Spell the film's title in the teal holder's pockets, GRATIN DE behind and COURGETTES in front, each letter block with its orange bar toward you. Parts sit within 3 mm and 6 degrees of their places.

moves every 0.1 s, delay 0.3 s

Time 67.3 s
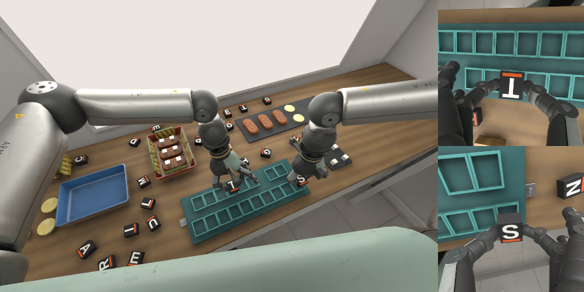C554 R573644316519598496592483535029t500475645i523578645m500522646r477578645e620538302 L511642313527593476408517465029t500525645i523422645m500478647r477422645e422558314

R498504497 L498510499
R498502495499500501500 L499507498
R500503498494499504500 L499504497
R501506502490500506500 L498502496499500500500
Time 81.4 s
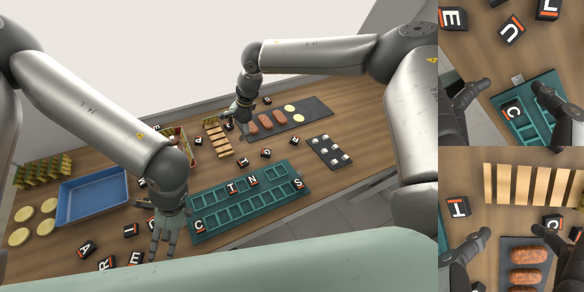C554 R517637374493600501449496586058t500462645i523603629m500537646r477600631e575540327 L461641284483598496505505600058t500538645i523399631m500463647r477400632e418530310

R494512523 L475508501499469504500
R498520510502500499500 L479510501499474504500e476507489
R501523502 L486509500500482503500
R502519500501500500500 L493506500500490502500
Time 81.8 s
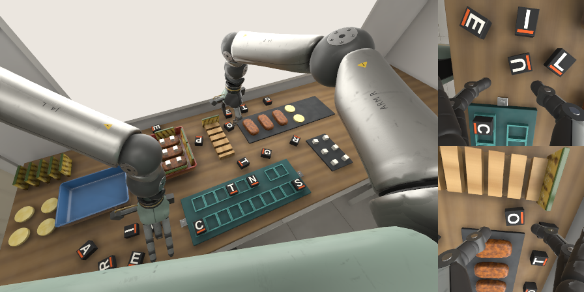C554 R513640391498600502446497584058t500462645i523603629m500537646r477600631e554544329 L449643284484598485455506589058t500538645i523399631m500463647r477397629e402533304

R502510498 L498503500500495501500
R501503498
hold
hold
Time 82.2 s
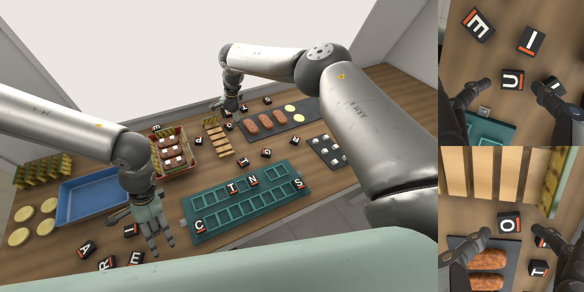C554 R513647392498600503446497584058t500462645i523602629m500537646r477600631e551549330 L445646285484597482438505579058t500538645i523399631m500463647r477397629e397535302

hold
hold
hold
R502499499 L502499499
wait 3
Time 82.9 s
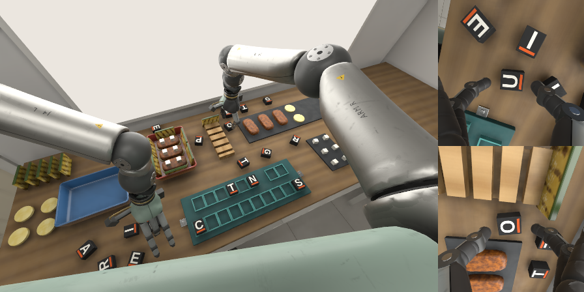C554 R513648392498600503446496584058t500462645i523602629m500537646r477600631e552549330 L445646285484597482438505579058t500538645i523399631m500463647r477397629e397535302

L500506500t500497500m500504500
L500512500t500493500m500507500
L501514500500501501500t500490500m500510500
L501513500t500497500m500504500r500501501
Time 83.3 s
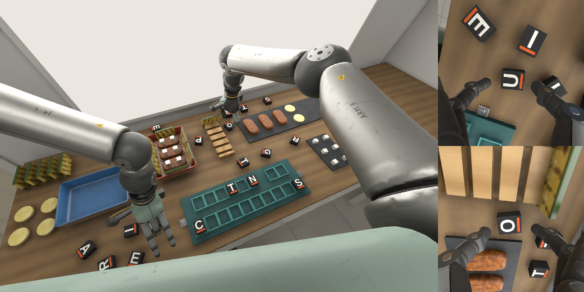C554 R513648392498600503446496584058t500462645i523602629m500537646r477600631e552549330 L445646285484597482438505579057t500538645i523399631m500463647r477397629e397536303

L501510499t500489498i500501500m500517496r500504504
L500506499t500498500i500498498m500502500r500500501
L500503499t500495500i500498498m500502500
Lt500494499i500497498m500509498r500500499
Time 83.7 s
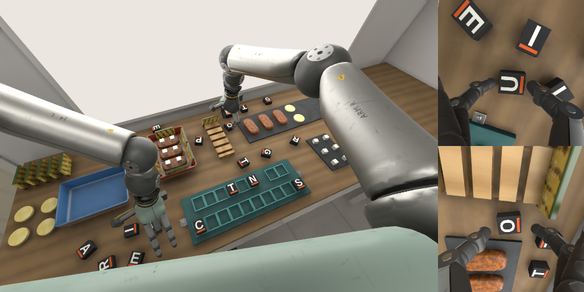C554 R513648392498600503446496584058t500462645i523602629m500537646r477600631e552549330 L445652285483597482439504579043t500532645i523399631m500471647r477397629e399540305

Lt500486496i500501501m500522492r500503503
L501499499t500483494i500505504m500528489r500506505
L501491499500501499500t500485495i500507505m500524491r500507505
L503481499500504499500i500507505m500523492r500507505
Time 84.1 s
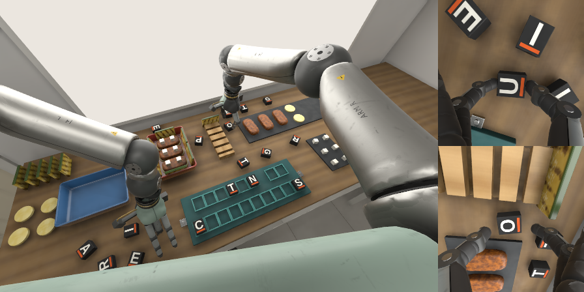C554 R513647392498600503446496584058t500462645i523602629m500537646r477600631e552549330 L445654285483597482439504579036t500528645i523400631m500475646r477400631e399541305

L508473500500513497500t500486496i500507505m500521493r500507505
L514470500499523495500i500507504r500507504e507475499
L521477501498534492500t500487497i500507504m500520494r500507504e513479502
R501499498 L526488501498541491500t500488497i500507504m500519494r500505503e518489506
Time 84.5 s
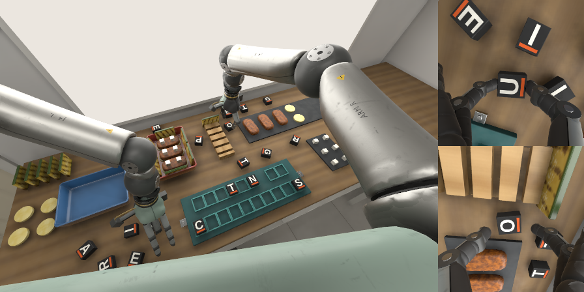C554 R513648392498600503446496584058t500462645i523602629m500537646r477600631e552549330 L446648285484597483443505582034t500528644i523407637m500476646r477408637e399536304

L528496500499545491500i500507504r500506503e521496509
L527498500500546492500i500507504m500518494e522498509
L528499501500546493500t500489497m500518495e522499510
L528499501500546493500i500503501m500517495r500504502e522499508
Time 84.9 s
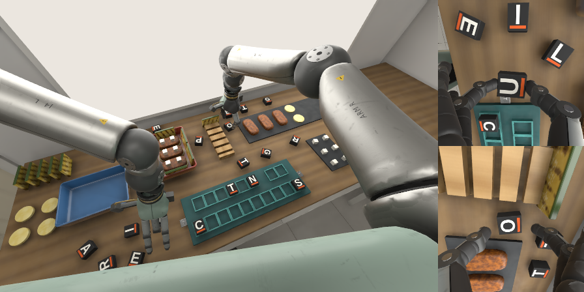C554 R513648392498600503446496584058t500462645i523602629m500537646r477600631e552549330 L455641286487598488493511599034t500528644i523415642m500476646r477415642e406530306

L528500501501546494500e523498508
L527500500502546495500i500501500e523498507
L527499500503546495500t500490497i500501500m500516495e526498504
L527499500503546496500r500501500
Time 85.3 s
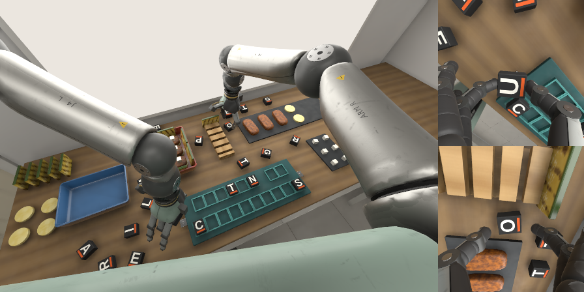C554 R513648392498600503446496584058t500462645i523602629m500537646r477600631e552550330 L467641287492600495560509580035t500528644i523421645m500476646r477420644e417529310

L527499500503546498500
L527499500504546499500
L527499501505547499500
L527500501505546500500e526496501
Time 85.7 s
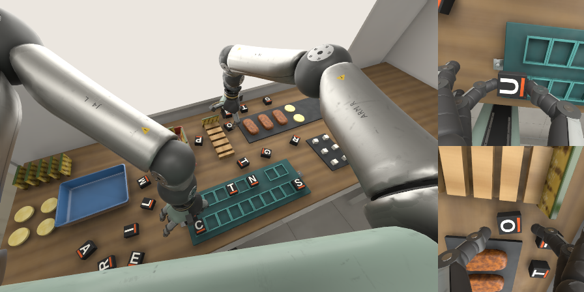C554 R513647392498600503446496584058t500462645i523602629m500537646r477600631e552549330 L479640288496600503597503523035t500528644i523423645m500476646r477422645e429528312

L527500500505546501500e528495499
L527500500506546502500e527497499
L525502500506543502500e525499498
L523504501506539502500
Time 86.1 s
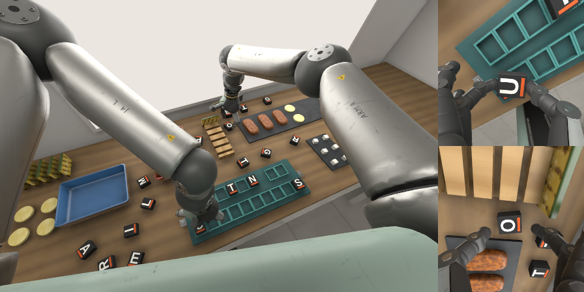C554 R513648392498600503446496584058t500462645i523602629m500537646r477600631e552549330 L491641288501599510589504455035t500528644i523423645m500476646r477423645e443526312

L516505500505529502500
L509504499503518502500
L504502499501509501500
hold
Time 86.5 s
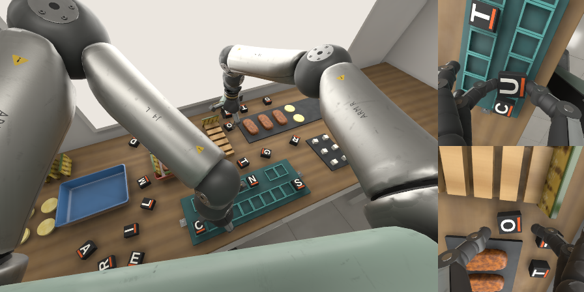C554 R513648392498600503446496584058t500462645i523602629m500537646r477600631e551549330 L502642289505598517547512413035t500528644i523423645m500476646r477423645e453526311

hold
hold
hold
hold
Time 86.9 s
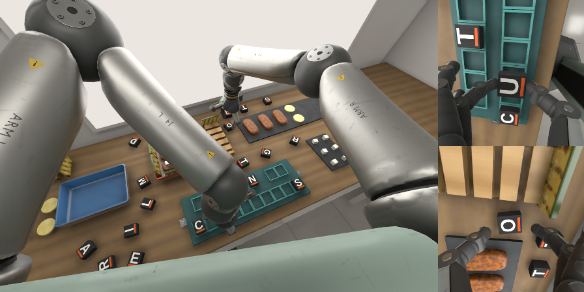C554 R513648392498600503446496584058t500462645i523602629m500537646r477600631e551549330 L504643289506598518536514408035t500528644i523423645m500476646r477423645e454527311

L498499498
hold
hold
hold
R501504499t500503500m500497500r500502498 L500507500501501500500
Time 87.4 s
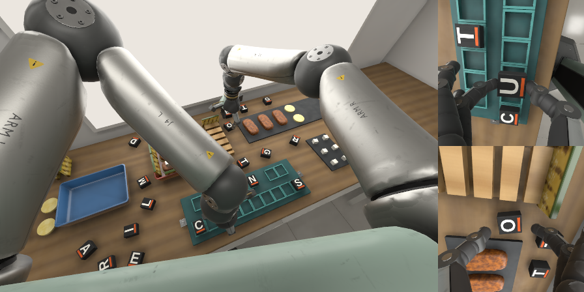C554 R513648392498600503446496584058t500462645i523602629m500537646r477600631e551549330 L503643289506598518537514408035t500528644i523423645m500476646r477423645e454526311

R502510499t500507500m500493500 L500514501502501500500
R502513499t500510500m500490500 L500513500
R501511499t500501500m500499500r500503497 L500508499
R500508498t500508499i500499501m500488498r500502498 L502504498
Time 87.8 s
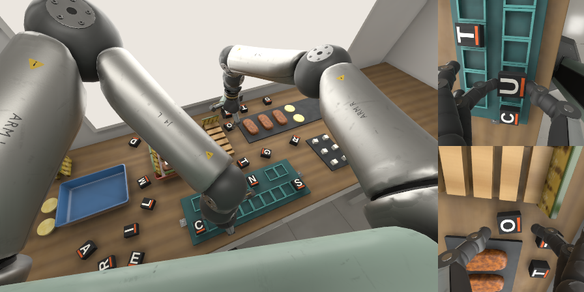C554 R513649392498600503446496584056t500462645i523602629m500536647r477600632e551551330 L503645290506598518536515408035t500528644i523423645m500476646r477423645e455529312

R499505498t500501500i500500499m500499500r500503497 L503502497500500499500e493511504
Rt500504500m500495500e497500500 L500504498499500493500e470522509
R500501498t500501500i500501499 L496506500498500488500e453524509
Rt500511497i500500499m500483495r500502498 L496505500498500491500t500490498m500519494
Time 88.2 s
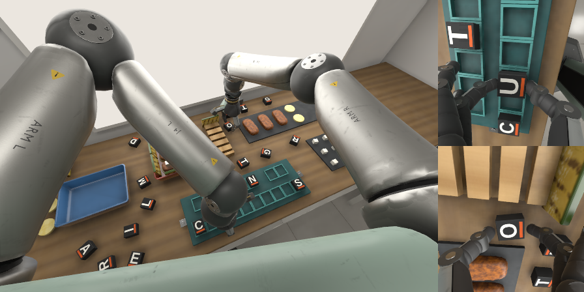C554 R514654392498600503446496584040t500469644i523602630m500527646r477599633e550554329 L504649289506598519536516408035t500528644i523423645m500476646r477423645e456532312

Rt500519494i500498502m500471488r500499501
Rt500522493i500495504m500469487r500496503 Lm500519494
Rt500520494i500494505m500472489r500495504 Lt500489497m500518494
Rt500518495i500494504m500475491r500494504 Lm500517494
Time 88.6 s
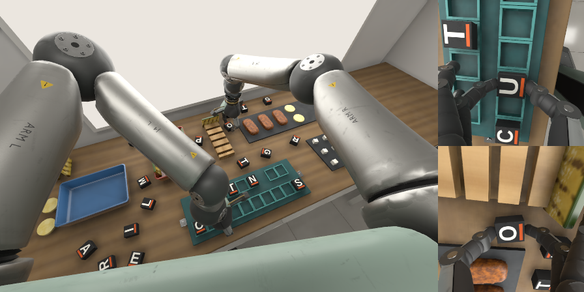C554 R514655392498600503446496584035t500471644i523599633m500524646r477598633e551554329 L504651290518597517537509408035t500528644i523423645m500476646r477423645e444539315

Rt500516496i500495504m500477492r500494504
R499499498t500515496i500495503m500478493
R499499498t500514496i500495503m500479493r500495503 Lt500490498m500516495
Rt500513497m500481494r500495503
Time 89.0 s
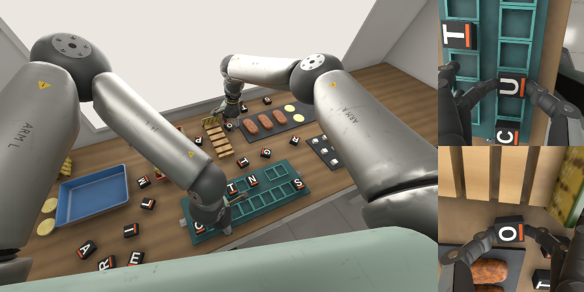C554 R514655392498600503446496584034t500472644i523592638m500524646r477592638e550554330 L503651290517597517537509408035t500528644i523423645m500476646r477423645e443539315

Rt500512497i500496502m500482494r500495503
Rt500511497i500496502m500483495r500496502
Ri500496502 L500500499
Rt500510497i500496502m500484495r500497501 Lt500495499m500508498
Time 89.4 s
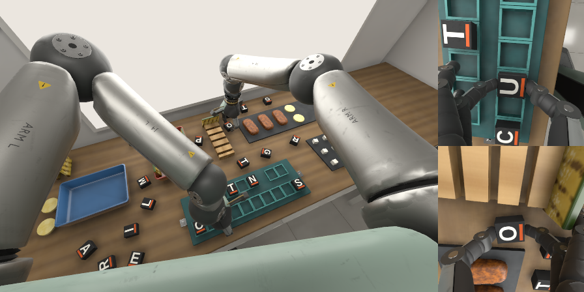C554 R513655392498600503446496584034t500472644i523587641m500524646r477586641e550554330 L503651290517597517537509408035t500528645i523423645m500476646r477423645e443539315

Ri500496502r500497501 L500501499t500499500m500501500
Ri500496502m500485496r500497501 Lt500501500m500499500
Rr500496502 L500501499
Ri500498501 L500500499t500501500m500500499
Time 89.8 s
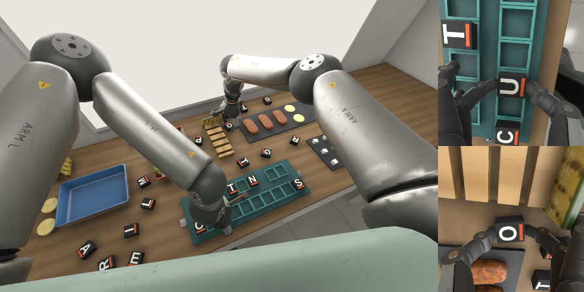C554 R513655392498600503446496584035t500472644i523582643m500524646r477582643e550554330 L503651290517597517537509408035t500528645i523423645m500475646r477423645e443539315

L500499499t500502500i500498499m500499500r500498499
R500491498 L500494499t500506500i500497499m500495500r500497499
R500478498 L499487499t500510500i500486493m500490500r500487493
R500463498 L498475500500499500500i500483491r500483491
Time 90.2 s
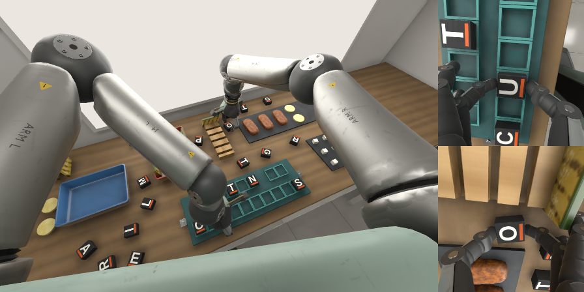C554 R513655392498600503446496584035t500472644i523579645m500525646r477578645e550554329 L503651290517597516537509408039t500530645i523423645m500473646r477423645e443539315

R499451497500499500500 L496460501500498500500t500505500i500484490r500484490
R499454492500495500500e507469498 L489457507499492500500i500489492r500487491
R497466482500488499500 L477466518496484501500r500492493
R495482468499477497500 L465481528494475501500m500499501r500494495
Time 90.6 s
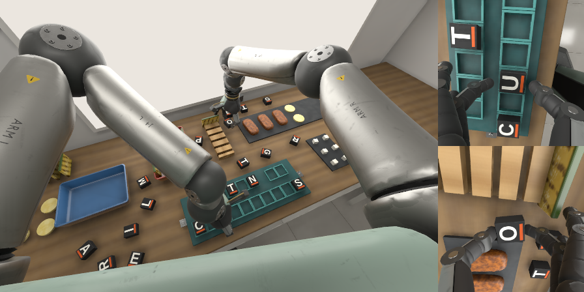C554 R513644392498600504446496584035t500472644i523579645m500525646r477577646e553545329 L503643290517597517538509408055t500538645i523408638m500465646r477409638e440530313

R491493456499466496500 L455493536494469500500i500496496
R490499447499460496500 L450499539495465501500
R490499442498456497500e510482495 L449500540495464502500i500496497e455500485
R491499440497455497500e503481495 L451499539496464502500
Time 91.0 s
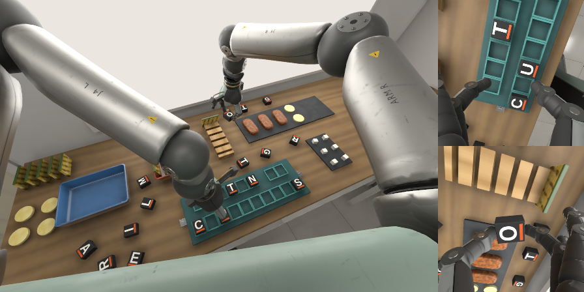C554 R511631383499600503426498567035t500472644i523579645m500525646r477577646e560534328 L491631300512598515562504422058t500538645i523401632m500463646r477398630e420523309

R491499438496454497500 L451499540497463502500
R490500439495454497500 L450500540498463503500
R490500440495454497500 L449500541498464503500
R490500441495455497500e486488497 L451500540499464503500
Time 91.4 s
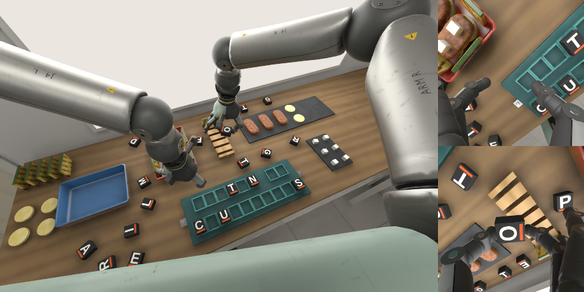C554 R507631358503600501400503507035t500472644i523579645m500525646r477577646e564526326 L470631317504599512594501466058t500538645i523398630m500463647r477397629e402523302

R490499442495455498500e481487496 L451500539500464504500
R491499441494455498500e478489496 L451500540502464504500
R491499439493454498500e475491496 L450500541502463504500
R490501440492455499500e472494496 L451500541503464504500
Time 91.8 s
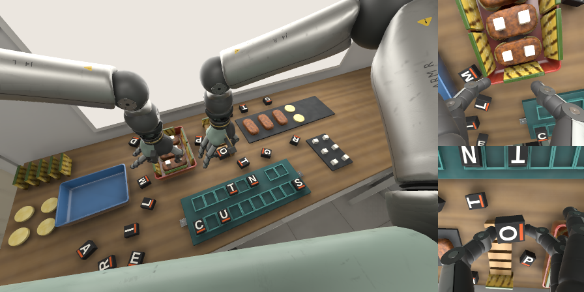C554 R503631333508600498419505442035t500472644i523579645m500525646r477577646e559520324 L448631335494599508598504520058t500538645i523397629m500463647r477397629e395525298

R490502441492455499500 L451501540504464505500
R491509443492457500500 L453510538505466505500
R492521445492458500500 L455525537505467505500
R494527456494467500500 L464534530504473505500
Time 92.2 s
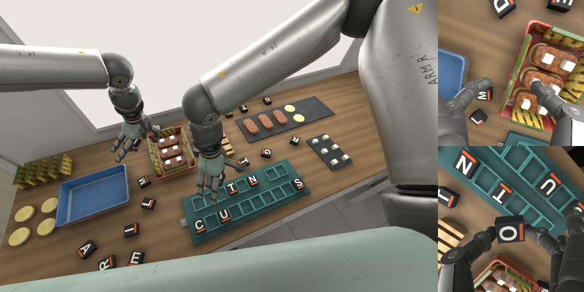C554 R498632307513599495474498403035t500472644i523579645m500525646r477577646e547517322 L426631353485599505572507569058t500538645i523397629m500463647r477397629e394529299

R496526470495478500500e470518497 L476533521504482504500
R499518483497488500500 L488523511503490503500
R501507492499495500500 L497510503
hold
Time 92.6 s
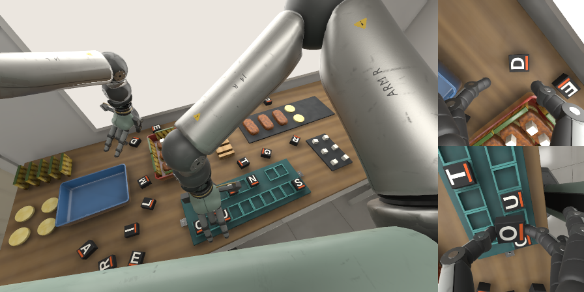C554 R495641286517598493529488405035t500472644i523579645m500525646r477577646e531523321 L408642368477597502535506594058t500538645i523397629m500463647r477397629e401541305

R501499499
hold
hold
R501500500
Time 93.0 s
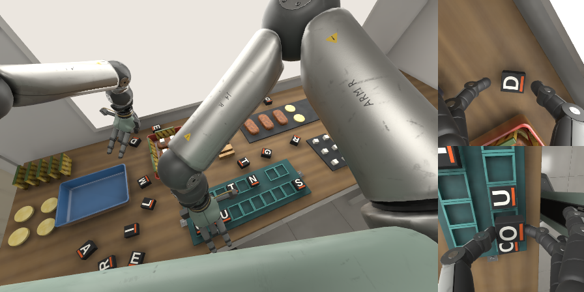C554 R495644284517598492537486408035t500472644i523579645m500525646r477577646e529525321 L405646370475597502529505596058t500538645i523397629m500463647r477397629e402543306

R502500501 L503499500
hold
hold
hold
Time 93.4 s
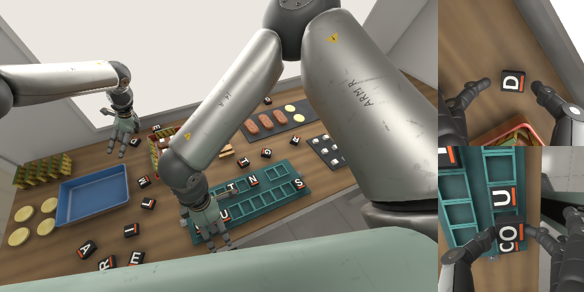C554 R495644284517598492536486408035t500472644i523579645m500525646r477577646e529525321 L405646370475597503529505595058t500538645i523397629m500463647r477397629e402543306

hold
R500507500500501500500 L501504499t500497500m500504500
R499513501499501500500 L502509499501500499500t500493500m500507500
R499512501 L502512499t500490500m500510500
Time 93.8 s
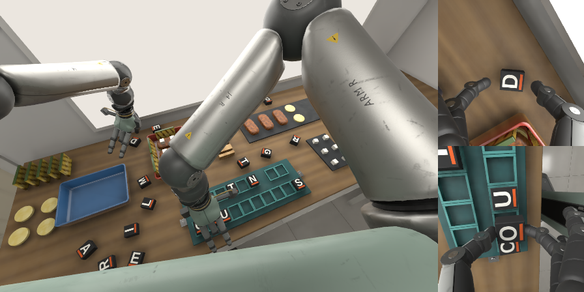C554 R495644284517598492536486408035t500472644i523579645m500525646r477577646e529525321 L406646370475597503529505595058t500538645i523397629m500463647r477397629e402543306

R500508501 L501511499t500497500i500501501m500504499
R500504500 L501508499t500489498i500504503m500518496r500502502
R499502500500500501500 L502504499t500498500i500501500m500502500r500500499
R502504499502500506500 Lt500496500i500499499m500502500
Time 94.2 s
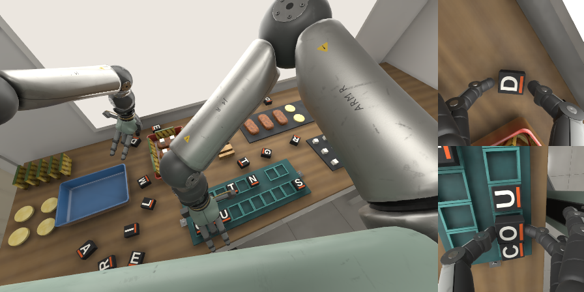C554 R494649285517598491535485408035t500472644i523579645m500525646r477577646e528529322 L406651370476597503529504595043t500532645i523397629m500471647r477397629e402546307

R504506498503500511500t500509498i500499500 L501501498t500493499i500499500m500509498r500501500
R504504499502500509500 Lt500485496i500502502m500523492r500502501
R502501499 Lt500481494i500506505m500529488r500504503
Lt500484495i500506505m500525490r500504503
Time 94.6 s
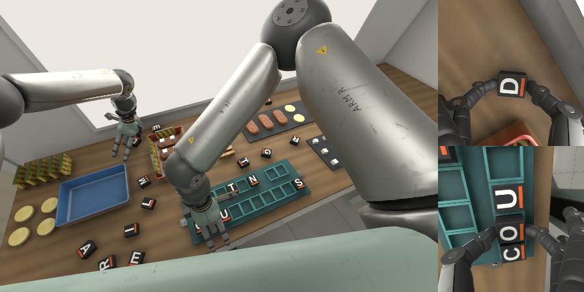C554 R494651285510599493536490407035t500473644i523578645m500525647r477577646e531530324 L406653371476597504530504595037t500529645i523398629m500475646r477401632e402547307

Li500506505m500523492r500504503
Rt500508498 Lt500485496i500506505m500521493
Rm500485495 L501499499t500486496i500507505m500520493r500501501
Rt500504499m500492498 L501494499t500487497i500507504m500519494
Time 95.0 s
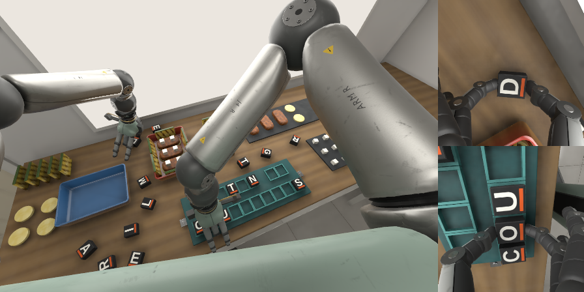C554 R494651285506600494537492407035t500472644i523578645m500525647r477577646e533530324 L406653370476597504530504595034t500528644i523404634m500476646r477410639e402547307

R501501499t500501500m500500501 L501485498t500488497i500506504m500518494
Rt500499500m500501500 L503471494499503500500i500507504e496480496
R501501499 L506459487499509500500i500507504m500518495e490469491
R501500499t500498500m500500499 L510455477497516499500t500488497i500504502m500517495
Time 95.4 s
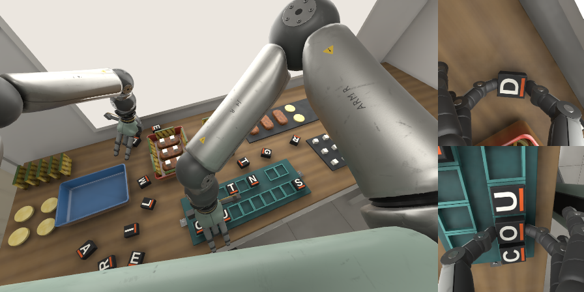C554 R494651285506600494537492407036t500472644i523578645m500526647r477577646e533531324 L406650370476597503530504595034t500528645i523412640m500476646r477411640e402545306

R501499499m500500499 L514459467496522498500i500503502
R501494499t500494500i500502499m500505500r500502499 L518469462495527498500t500489497i500503501
R501488499t500491500i500512493m500508500r500513493 L520484460495530498500m500516495
R501476501t500493500i500517491m500506500r500514492 L523494461495531498500i500501500
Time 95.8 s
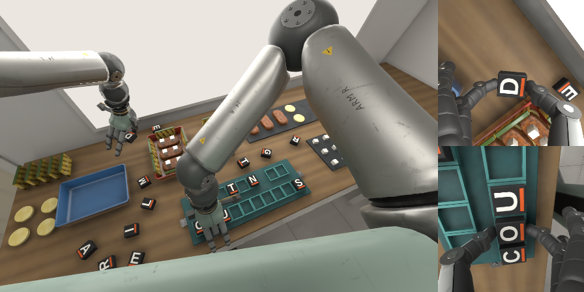C554 R494652285506600494537492407039t500470644i523578645m500527647r477577646e533531324 L410633361479598505550506586035t500528645i523417643m500476646r477411640e394531299

R501461503500499500500t500497501i500516490r500514492e515467494 L525497462496531498500t500490497i500502501
R501457513502495501500i500514490r500513491 L527498462496532498500
R501468527504490501500i500506495r500511491 L527498464497531498500
R500481543505486501500i500504497r500508493 L529499466497532498500e498494495
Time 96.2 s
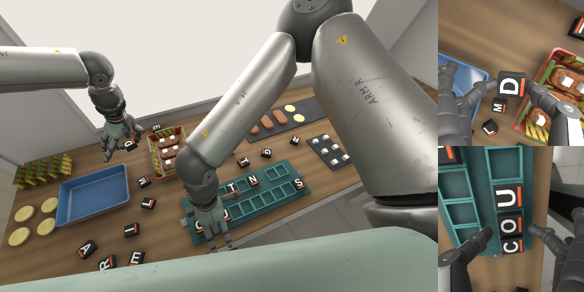C554 R494641286506600494537492408052t500464644i523594636m500534647r477590639e537522322 L419629344484598508584510554035t500528644i523420644m500476646r477411640e386526292

R499492556506482500500 L530499469497532498500
R499498563507479500500i500504497r500503498e510492498 L531500470498532499500
R499500564508478500500i500504496e506493498 L532499472499531499500
R499499562508479499500i500504496e503496499 L534498473499531499500
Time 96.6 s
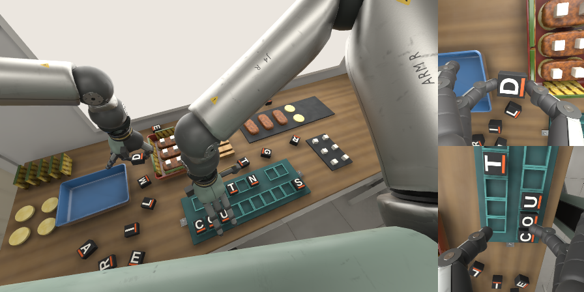C554 R494632304506600502555499417052t500464645i523598633m500534647r477601630e545513321 L431629330490599510599509509035t500528644i523422645m500476646r477411640e384523289

R499499563508479499500e501499499 L536499474499532499500
R500499563508478498500e498499499 L537499476500532500500
R500499564509478497500e499506503 L538499478501532500500
R499499564509479497500e503517509 L540499479501532500500
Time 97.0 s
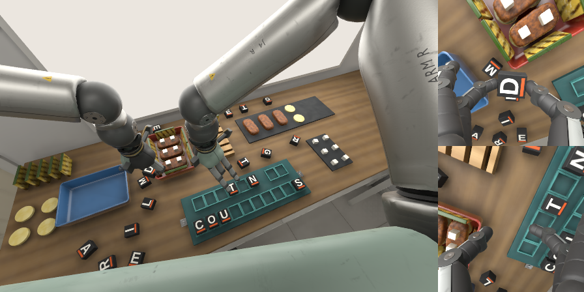C554 R493632332504599514578505438052t500464645i523599633m500534647r477603629e546511320 L445629319496599512592508462035t500528644i523422645m500476646r477411640e388521292

R499500564509479496500e506524512 L541500481501531499500
R499500564509479495500e505527512 L543501483502531500500
R499500562509480495500e502528511 L543505484503531500500
R499500560508480495500e497524508 L542511485503530500500
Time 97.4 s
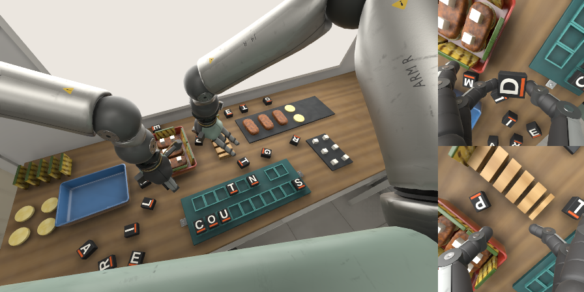C554 R493632360503596526594506467052t500464645i523599633m500534647r477603629e547516322 L462629310502599514564509424035t500528644i523422645m500476646r477411640e399519299

R499499557508481494500e493524507 L538517489503527500500
R498499546507485495500e491521505 L530519492502520500500
R498500531506490496500e495519504 L520516494501513500500
R498500516504494498500e497514503 L510510497501507500500
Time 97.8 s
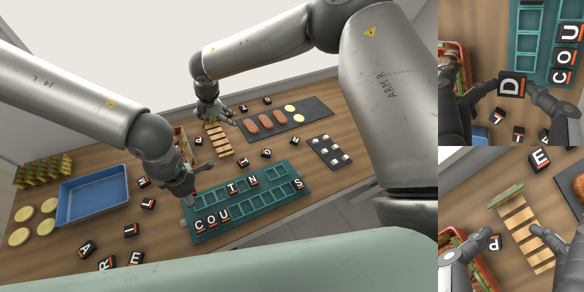C554 R493632387502593537600500496052t500464645i523599633m500534647r477603629e546526326 L480634304508598516525514404035t500528644i523422645m500476646r477411640e416522307

R500499505e500508502 L503504498
hold
R500499498
hold
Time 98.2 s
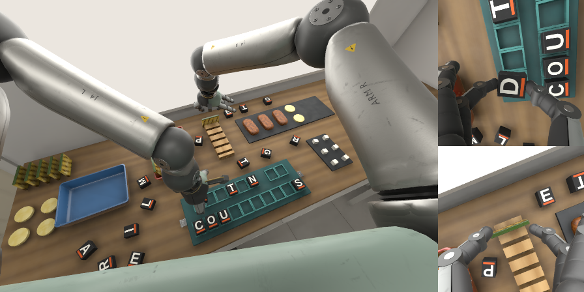C554 R492632396501591542600496507052t500464645i523599633m500534647r477603629e545531327 L485639303509598516512515402035t500528644i523422645m500476646r477411640e422526310

hold
hold
R500499497
hold
hold
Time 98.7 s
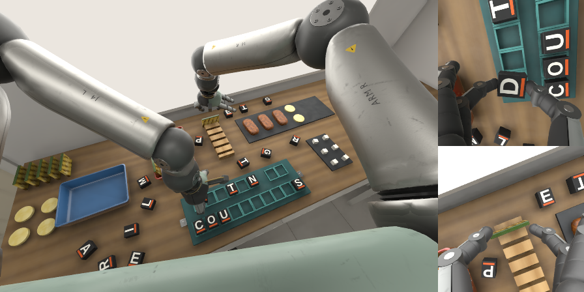C554 R492632396501591542600496506052t500464645i523599633m500534647r477603629e545532327 L485640303509598516512515402035t500528644i523422645m500476646r477411640e422527310

R500499499
L500499499
hold
B501495502
B502485506
B503474511
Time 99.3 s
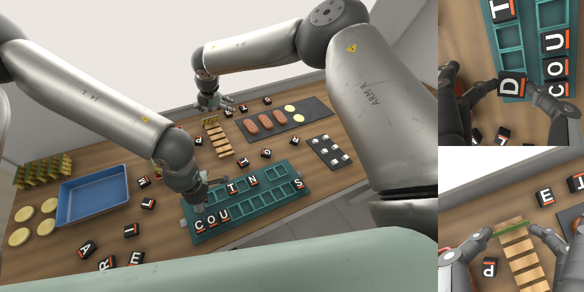C554 R492632396501591542600496506052t500464645i523599633m500534647r477603629e545531327 L485640303509598516512515402035t500528644i523422645m500476646r477411640e422526310

B505465514
B506457517
B507449521
B508442524
